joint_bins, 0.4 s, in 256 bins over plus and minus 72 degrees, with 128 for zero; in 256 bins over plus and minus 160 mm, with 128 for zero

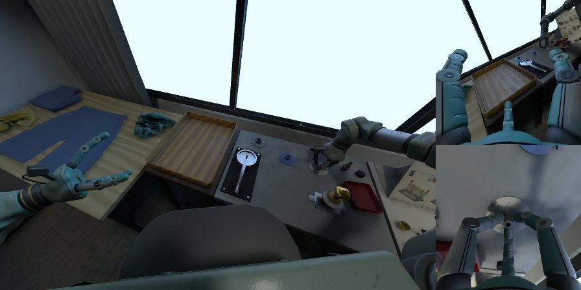R joints 83 70 -108 80 -109 76 -151, 447 -536 22, 0 0 -100, 75 -66 0, 21, tips 0 -18 147, 16 9 147, -16 9 147. L joints -25 51 30 133 -72 53 -141, 360 252 274, 54 -84 -7, -80 -54 28, 142, tips 0 82 147, 71 -41 147, -71 -41 147. Torso joints 362. Base. Camera 102 -8 615, 66 -6 -75, -9 -100 0

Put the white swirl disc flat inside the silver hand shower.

129 128 128 128 128 129 128 1 128 131 127 124 126 127 131 125 127 128 128 128 128 128 128 128 255 128 128 128 128 128 128 128 128 128 128 128 128 128
